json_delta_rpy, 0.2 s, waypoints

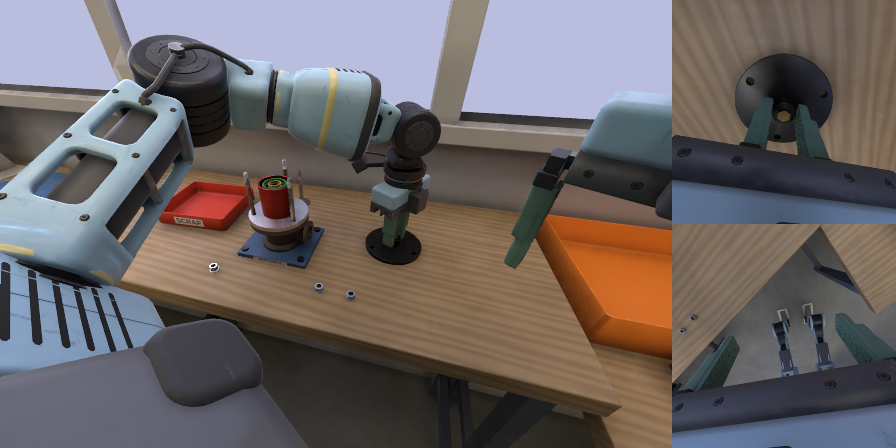R 431 17 207, 0 0 -100, 0 -100 0, 110. L 580 283 26, 1 0 -100, 100 0 1, 26. Camera 202 62 357, 57 58 -58, 71 -70 0

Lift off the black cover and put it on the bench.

{"right": {"position": {"x": 1.0, "y": 0.3, "z": -0.5}, "rotation": {"roll": 0.0, "pitch": 0.1, "yaw": -0.1}}, "left": {"position": {"x": -0.7, "y": 0.8, "z": -7.0}, "rotation": {"roll": -0.1, "pitch": 0.4, "yaw": 0.0}, "grip": 0.37}}
